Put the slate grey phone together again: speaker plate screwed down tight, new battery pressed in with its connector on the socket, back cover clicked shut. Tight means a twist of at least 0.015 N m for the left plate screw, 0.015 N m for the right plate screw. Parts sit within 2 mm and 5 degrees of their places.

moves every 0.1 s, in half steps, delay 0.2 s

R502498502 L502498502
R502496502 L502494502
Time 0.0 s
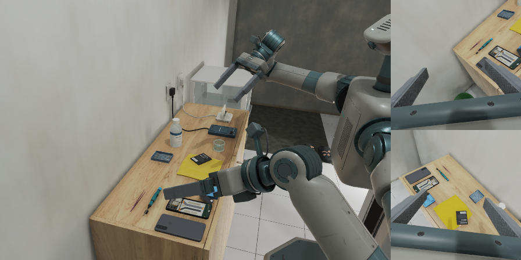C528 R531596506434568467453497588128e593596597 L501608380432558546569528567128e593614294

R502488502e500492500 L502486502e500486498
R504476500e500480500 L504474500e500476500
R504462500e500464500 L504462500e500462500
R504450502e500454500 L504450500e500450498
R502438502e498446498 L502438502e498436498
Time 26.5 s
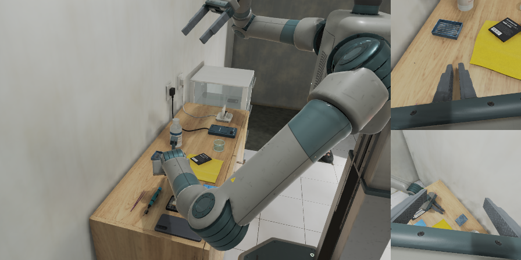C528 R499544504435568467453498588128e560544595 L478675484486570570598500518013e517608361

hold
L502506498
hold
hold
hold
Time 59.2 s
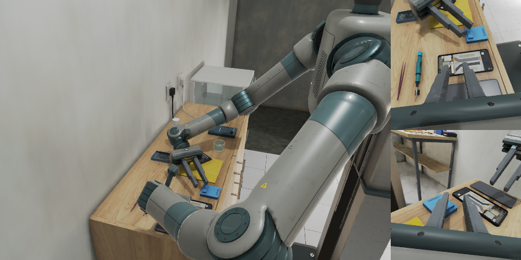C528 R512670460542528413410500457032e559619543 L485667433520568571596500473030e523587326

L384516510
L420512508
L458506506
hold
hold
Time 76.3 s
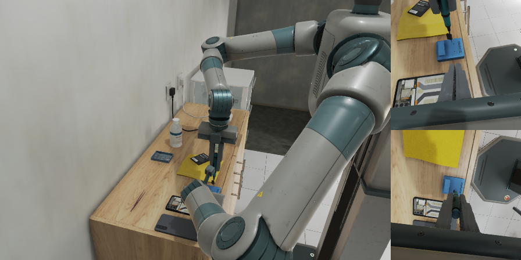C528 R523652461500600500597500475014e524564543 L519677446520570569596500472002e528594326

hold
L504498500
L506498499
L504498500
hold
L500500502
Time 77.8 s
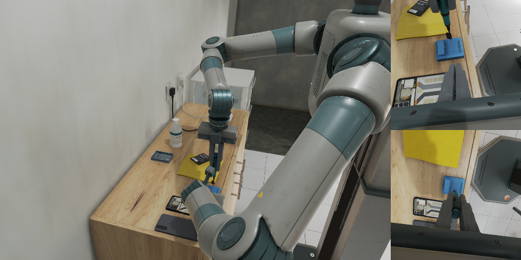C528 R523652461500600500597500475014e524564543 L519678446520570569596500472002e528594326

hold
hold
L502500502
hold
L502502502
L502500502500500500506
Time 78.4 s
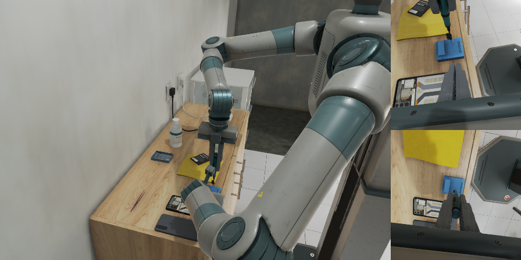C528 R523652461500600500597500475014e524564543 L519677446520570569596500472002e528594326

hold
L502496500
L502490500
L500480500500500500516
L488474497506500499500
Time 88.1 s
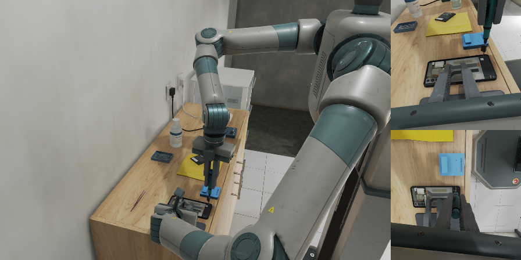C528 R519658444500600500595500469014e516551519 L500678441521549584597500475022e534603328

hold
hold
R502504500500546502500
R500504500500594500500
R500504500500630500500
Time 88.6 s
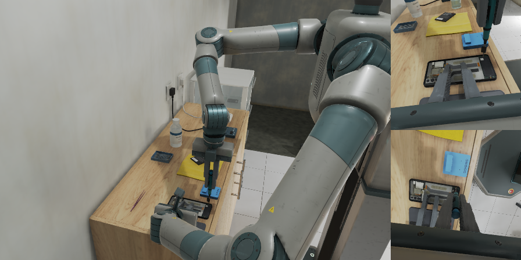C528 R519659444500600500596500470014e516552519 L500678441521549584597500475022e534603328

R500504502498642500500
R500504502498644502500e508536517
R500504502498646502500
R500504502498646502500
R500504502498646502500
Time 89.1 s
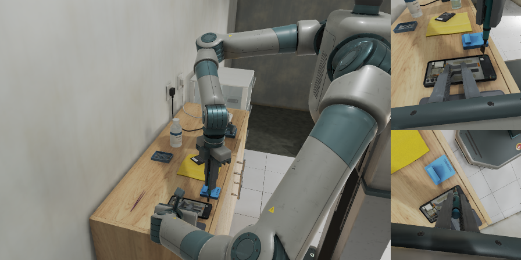C528 R519659444500600501539501408014e517558522 L500678441521549584597500475022e534603328

R500504502498646502500
R500504502498646500500
R500504502498646500500
R500504504498646500500
R500504504498646502500
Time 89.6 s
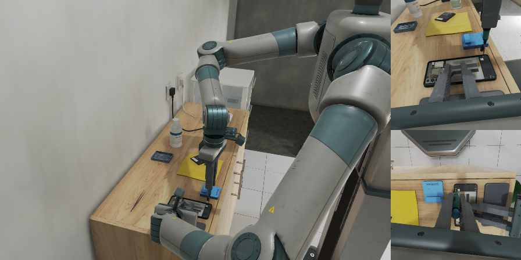C528 R519659444500600500440500420014e520568525 L500678441521549584597500475022e534603328

R500504504500646502500
R500504502500648502500
R500504504500648500500
R500504504500648502500
R500504504498646502500
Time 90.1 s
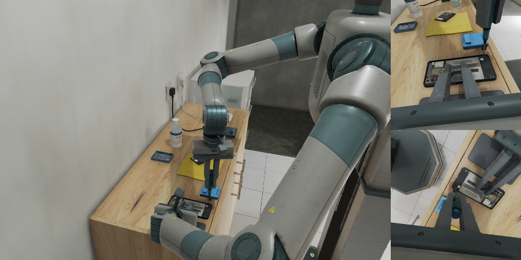C528 R519659444500600500401500512014e524579527 L500678441521549584597500475022e534603328

R502504504500646502500
R502504502500646502500
R502504502500646500500
R502504502500646500500
R502504502498646500500
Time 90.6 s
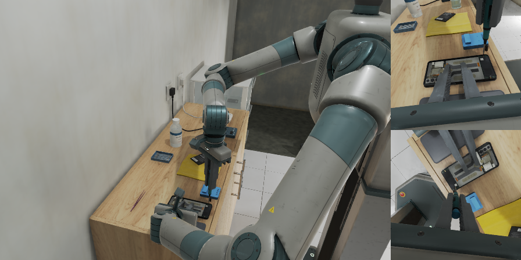C528 R519659444500600500470500596014e530591528 L500678441521549584597500475022e534603328

R502504502500646502500
R502504502500646500500
R502504502500648500500
R502504502498648500500
R502504502498640502500
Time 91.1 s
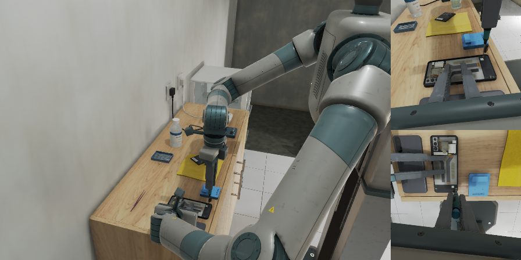C528 R519659444500600500568500574014e538604525 L500678441521549584597500475022e534603328

R502500502498600500500
R502494502500548500500
R502494502500474500500e481474510
R502494502500414500500e448428527
R500496502500376500500
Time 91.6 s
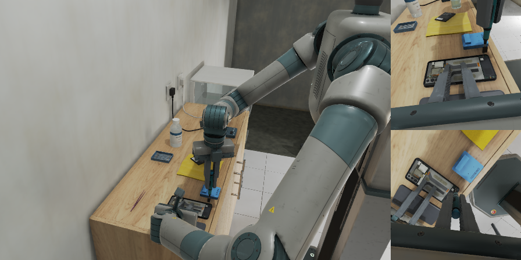C528 R519659444499600500597500524014e544611523 L500678441521549584597500475022e534603328

R502496504500362498500
R502498502500358498500
R502498504500358500500
R500498502500356500500
R500498502500356500500
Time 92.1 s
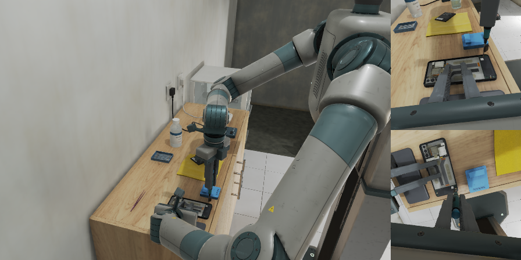C528 R519658444499600500536500593014e533595527 L500678441521549584597500475022e534603328

R500498502500356498500
R502498502500358498500
R502496502500358500500
R502496502500358500500
R500496500500360500500e481460496
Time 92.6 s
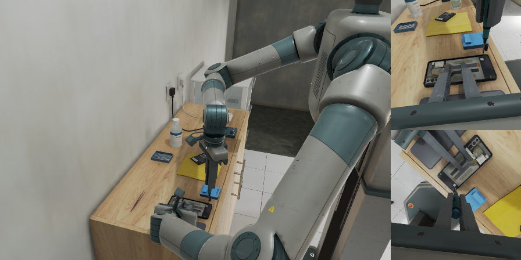C528 R519658444500600500446500584014e526583528 L500678441521549584597500475022e534603328

R500498500500364500500
R502500500500364500500
R502498500500362500500
R502498502502358500500
R502498502502356500500
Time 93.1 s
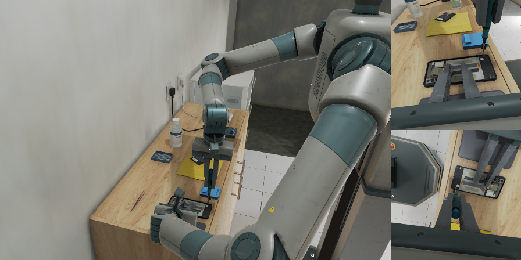C528 R519658444499600500400499499014e522574527 L500678441521549584597500475022e534603328

R500498502502356500500
R502498500500356498500
R502498500500356498500
R502498502500356500500
R502498502500356500500
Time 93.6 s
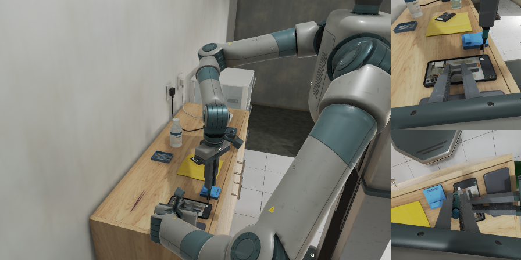C528 R519658444500600500460500408014e519564525 L500678441521549584597500475022e534603328

R502498502502358500500
R502496500502358500500
R502498500502356500500
R502498502500356500500
R504498502500360500500e492460481
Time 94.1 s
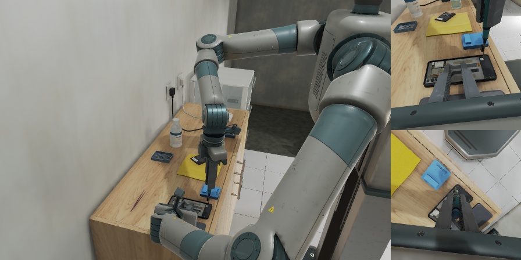C528 R519658444500600500559500419014e517556521 L500678441521549584597500475022e534603328

R502498502500394500500
R502500502500438500500
R502504502
R502508502
hold
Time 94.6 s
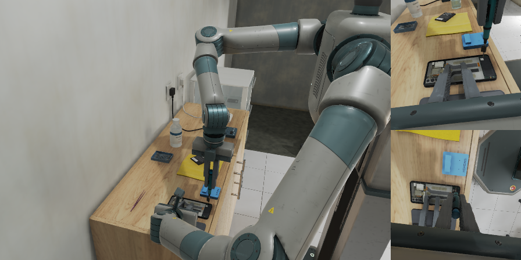C528 R519659444500600500597500474014e516550518 L500678441521549584597500475022e534603328

hold
R502504502500546502500
R502504500500594502500
R500504502498630500500
R500504502498642500500
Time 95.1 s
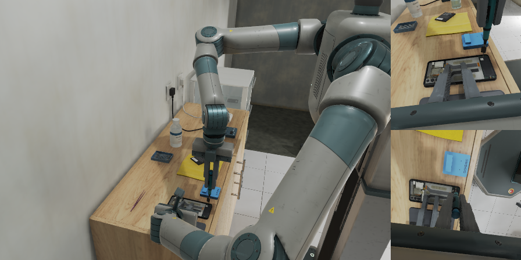C528 R519659444499600501590501456014e516552519 L500678441521549584597500475022e534603328

R500504502498646500500
R500504502498646502500
R500504502498646502500
R500504502498646502500
R498504502498646500500
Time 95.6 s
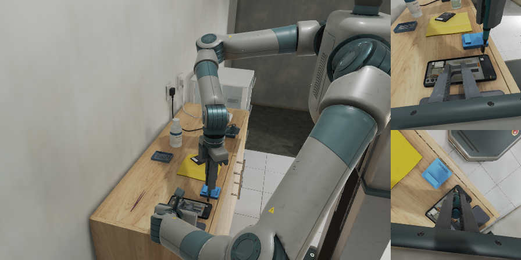C528 R519659444500600501519501402014e518560522 L500678441521549584597500475022e534603328

R498504502498646500500
R500504502498646500500
R500504504498646502500
R500504504500646502500
R500504504500646502500
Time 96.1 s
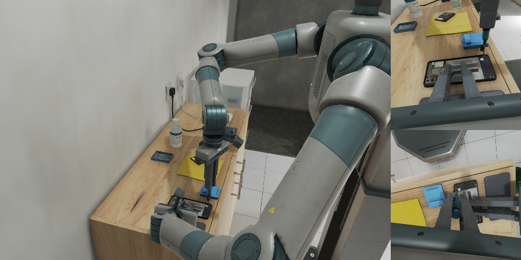C528 R519659444500600500425500434014e521570526 L500678441521549584597500475022e534603328

R500504504500648502500
R500504504500648502500
R500504504498648502500
R500504504498646502500
R502504504500646502500
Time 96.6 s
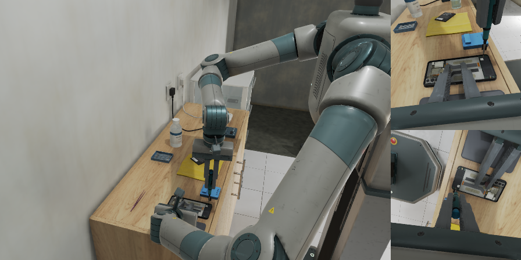C528 R519659444500600500405500532014e525581528 L500678441521549584597500475022e534603328

R502504502500646500500
R502504502500646500500
R502504502500646500500
R502504502500646500500
R502504502498646500500
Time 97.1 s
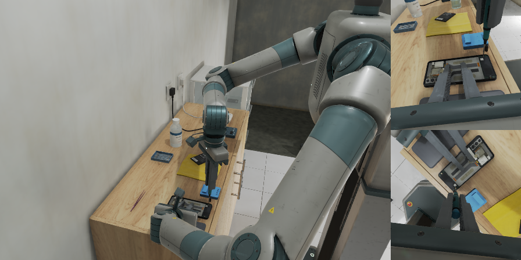C528 R519659444500600500480500598014e531593528 L500678441521549584597500475022e534603328

R502504502498646500500
R502506502498648500500
R502504502500648500500
R502504502500640500500
R502500502500600500500
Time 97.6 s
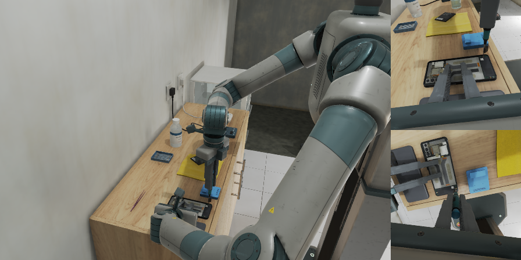C528 R519659444500600500582500558014e540607525 L500678441521549584597500475022e534603328

R502494502500548500500
R502494502500474500500e483474510
R502494502500414500500e451428529
R502496504500376500500
R502498504500362500500
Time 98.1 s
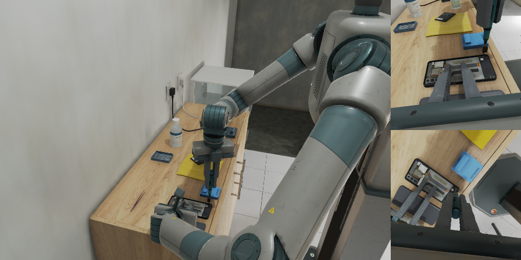C528 R519659444499600500592500538014e541608524 L500678441521549584597500475022e534603328

R502498502500358498500
R502496502500358498500
R500496502500358498500
R500498502500356500500
R500498502500356500500
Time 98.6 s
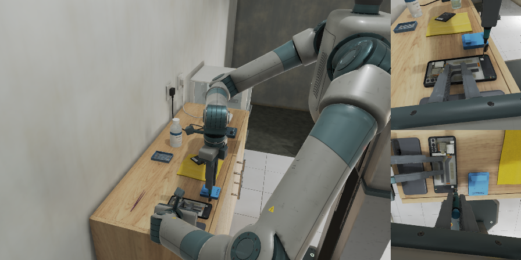C528 R519658444500600501526500597014e531593528 L500678441521549584597500475022e534603328

R502498502500356500500
R502498502500356498500
R502498502500356498500
R500498500500356498500
R500498500500358500500
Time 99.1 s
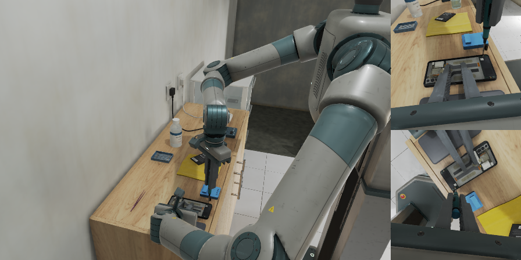C528 R519659444500600500422499563014e525581528 L500678441521549584597500475022e534603328

R502498502500362500500e483460494
R502498502500364500500
R502498502500364500500
R500498500500362500500
R502498500502358500500
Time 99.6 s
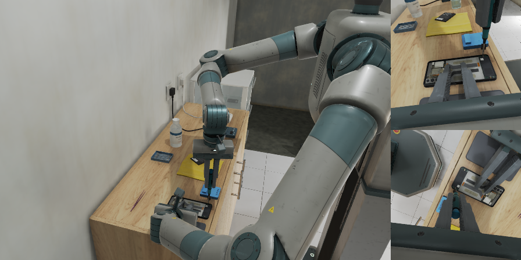C528 R519659444499600500403499477014e521571527 L500678441521549584597500475022e534603328

R502496500502356500500
R502498500502356500500
R502498502500358498500
R502498502500358498500
R502498502500356500500
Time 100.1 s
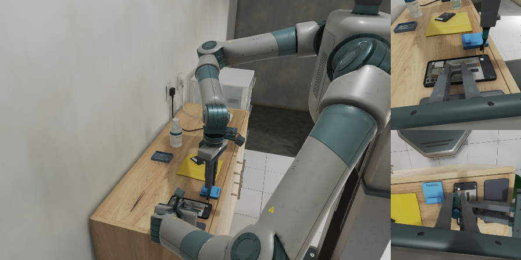C528 R519658444499600500470500405014e518562523 L500678441521549584597500475022e534603328

R502498502500356500500
R502498502500356500500
R502498502502356500500
R504498502502360500500
R502498502500394502500
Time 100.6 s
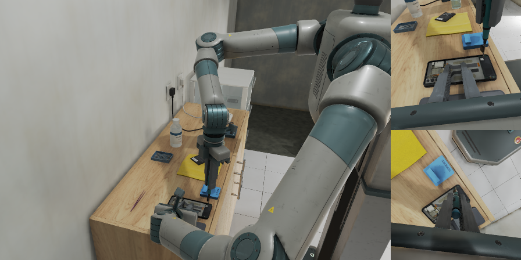C528 R519659444500600500567500426014e517554521 L500678441521549584597500475022e534603328

R502500502500440500500
R502504502500476500500
R502508502
hold
hold
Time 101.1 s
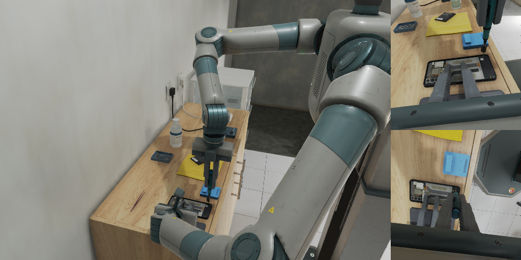C528 R519659444500600500597500475014e516551519 L500678441521549584597500475022e534603328

R502504502500546500500
R500504500498594500500
R500504502498630500500
R500504502498642502500e508536515
R500504502498644502500
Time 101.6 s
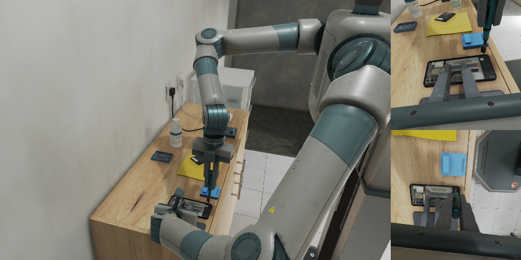C528 R519659444500600500579500439014e517554520 L500678441521549584597500475022e534603328

R500504502500646502500
R500504502498646500500
R500504502498646500500
R500504502498646500500
R500504502498646502500
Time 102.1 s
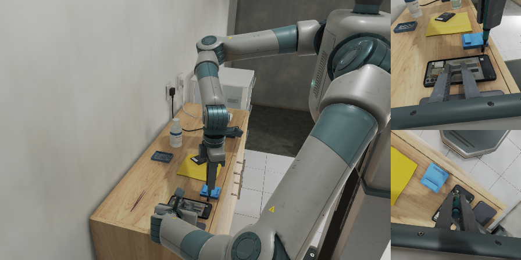C528 R519659444500600500498500400014e519562523 L500678441521549584597500475022e534603328

R500504502500646502500
R500504502498648502500
R500504504498648500500
R500504504498646500500
R500504504500646500500
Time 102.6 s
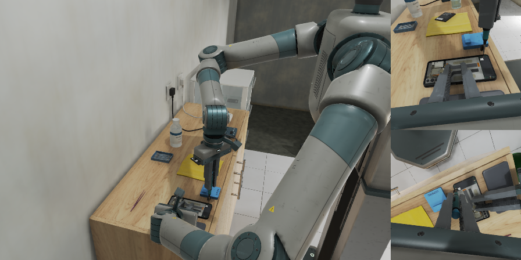C528 R519659444500600500413500451014e522572526 L500678441521549584597500475022e534603328

R500504504500646502500
R500504504500646502500e523552506
R502504504500646502500
R502504504500646500500
R502504502500648500500
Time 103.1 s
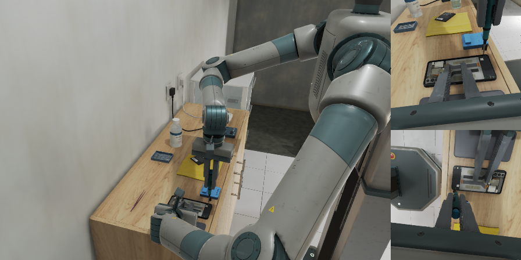C528 R519659444500600500414500551014e526583528 L500678441521549584597500475022e534603328

R502504502500646500500
R502504502500646500500
R502504502500646500500
R502504502500648500500
R502504502500648500500
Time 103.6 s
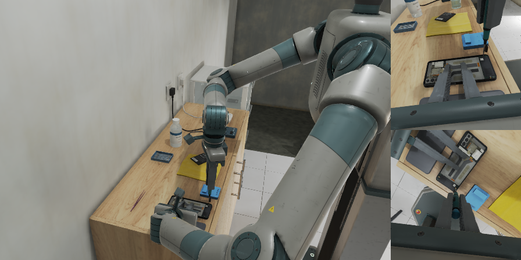C528 R519659444500600500512500599014e533596527 L500678441521549584597500475022e534603328

R502504502500646502500
R502504502498646502500
R502504502498638500500
R502500502498600500500
R502494502500548500500
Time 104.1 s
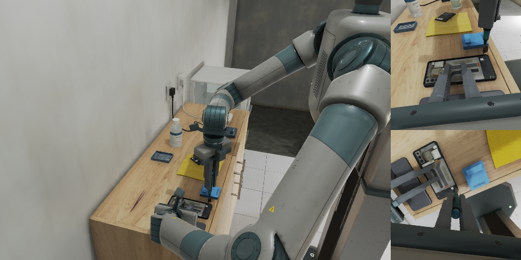C528 R519659444499600500587500549014e542609524 L500678441521549584597500475022e534603328

R502494502500476500500e481478508
R502494502500416500500e448434527
R502496504500376500500
R502496504500362500500
R502498502500358498500
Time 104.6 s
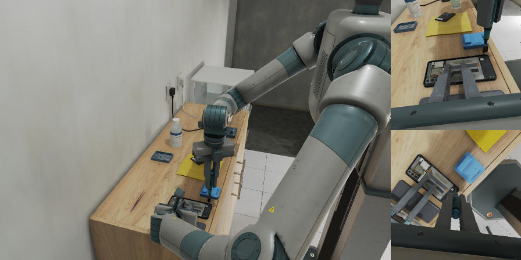C528 R519659444499600501583500555014e538604525 L500678441521549584597500475022e534603328

R502498502500358498500
R500498502500356498500
R500498502500356500500
R500498502500356500500
R502498502500356500500
